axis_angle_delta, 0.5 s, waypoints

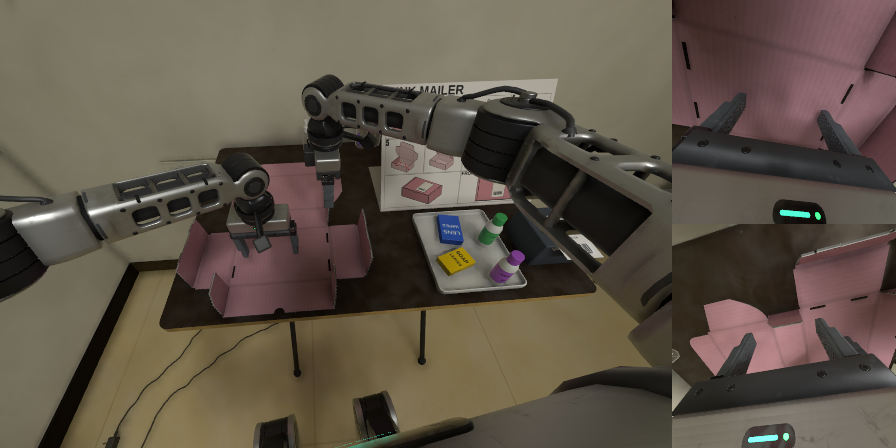R 562 -91 102, 0 0 -100, -99 12 0, 84. L 468 59 32, 0 0 -100, 13 99 0, 100. Base. Head -12 50. Camera 115 -16 512, 63 -13 -77, -21 -98 0

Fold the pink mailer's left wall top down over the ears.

right position: -0.4 0.3 -5.5; rotation: 0.22 0.16 -0.96 0.1
left position: 0.0 -0.1 -2.8
base: 0.0 0.0 0.0
